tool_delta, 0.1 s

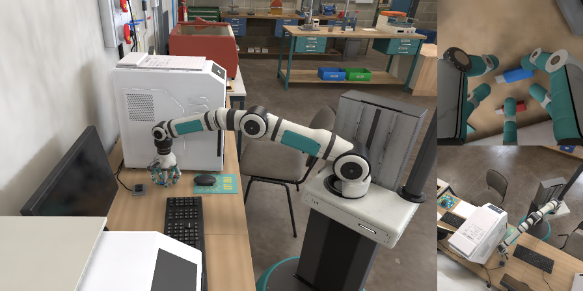R -219 835 1146, 0 100 0, -13 0 99, 55, tips 0 -36 147, 34 -11 147, 21 28 147, -21 29 147, -33 -11 147. Camera 859, 1 49 87, 100 -2 0

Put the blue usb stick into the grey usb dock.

R500499511500500500490t500505498i492503497m495493497r505493497l508503497
